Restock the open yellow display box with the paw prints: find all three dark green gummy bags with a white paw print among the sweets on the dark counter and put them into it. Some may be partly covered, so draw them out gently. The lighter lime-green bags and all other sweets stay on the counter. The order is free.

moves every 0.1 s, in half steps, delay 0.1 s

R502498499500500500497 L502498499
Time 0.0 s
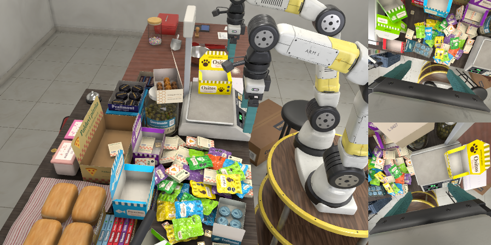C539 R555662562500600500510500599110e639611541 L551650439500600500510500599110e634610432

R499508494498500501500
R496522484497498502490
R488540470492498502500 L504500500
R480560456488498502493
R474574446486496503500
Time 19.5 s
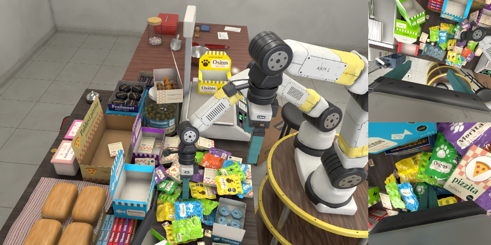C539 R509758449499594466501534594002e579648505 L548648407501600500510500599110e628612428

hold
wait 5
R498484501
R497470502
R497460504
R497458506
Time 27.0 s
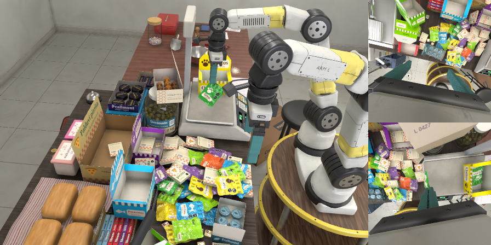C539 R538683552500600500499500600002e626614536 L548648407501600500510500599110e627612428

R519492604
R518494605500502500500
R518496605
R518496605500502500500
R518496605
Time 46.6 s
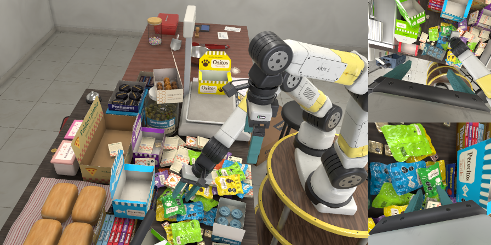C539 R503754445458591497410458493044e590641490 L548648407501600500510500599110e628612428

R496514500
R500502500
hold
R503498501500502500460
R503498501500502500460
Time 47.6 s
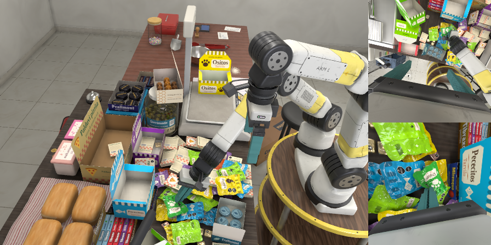C539 R502757445458591497410458494011e588643489 L548648407501600500510500599110e628612428

hold
R504498503
hold
hold
hold
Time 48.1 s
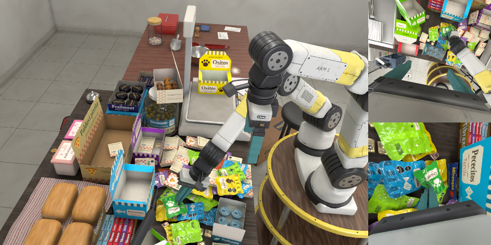C539 R502757445458591497410458494002e588643489 L548648407501600500510500599110e628612428

hold
hold
hold
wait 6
R501482497498500497500
R500466496498500492500
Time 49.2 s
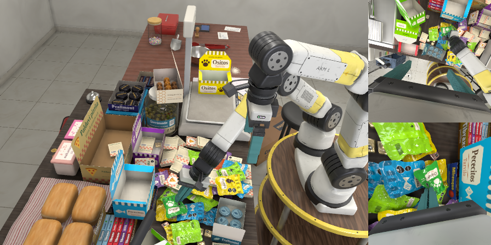C539 R502755445459591497409459494002e588643490 L548648407501600500510500599110e628612428

R497454495500500488500
R496448493500500488500
R500438496498502485500
R503430501497508483500
R508424509497516479500
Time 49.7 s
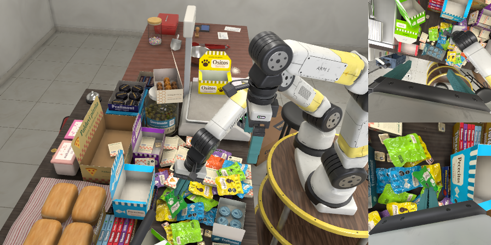C539 R501741444471596497404471497002e586643496 L548648407501600500510500599110e628612428

R513424515496520477500
R514424522496524477500
R514426522497524479500
R514428520499524478500
R514434520500522479500
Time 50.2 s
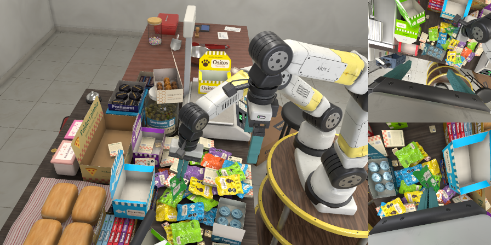C539 R504720448491600499402492518002e584644498 L548648407501600500510500599110e628612428

R512450516500518484500
R509464511501512490500
R506482506502506495500
hold
hold
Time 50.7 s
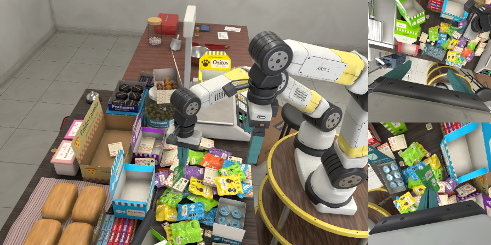C539 R505712450500600500404500527002e581648496 L548648407501600500510500599110e628612428

hold
hold
hold
hold
hold
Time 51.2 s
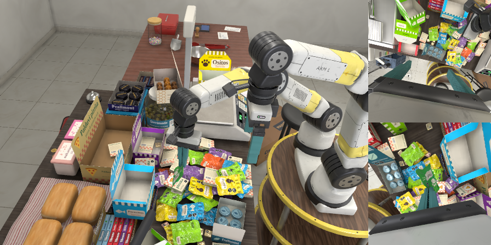C539 R505712450500600500404500527002e581648496 L548648407501600500510500599110e628612428

R504498503
hold
hold
hold
hold
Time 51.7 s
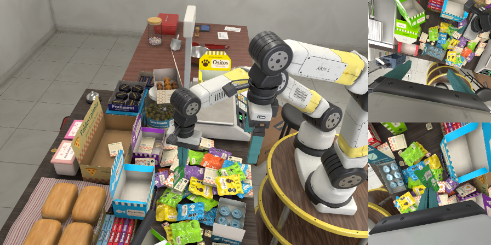C539 R505712450500600500404500527002e581648496 L548648407501600500510500599110e628612428

hold
hold
hold
hold
hold
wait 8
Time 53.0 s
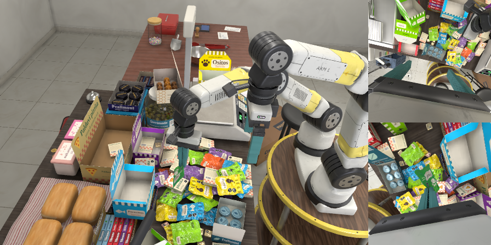C539 R505712450500600500404500527002e581648496 L548648407501600500510500599110e628612428

hold
hold
hold
hold
hold
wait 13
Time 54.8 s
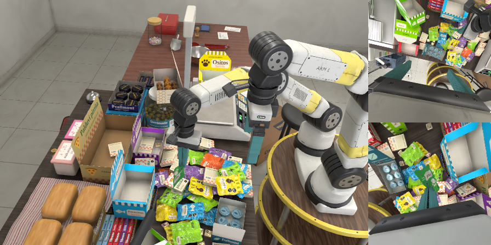C539 R505712450500600500404500527002e581648496 L548648407501600500510500599110e628612428

hold
hold
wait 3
R508496518500506500500
R517490539500512500500
R526484566498518501500
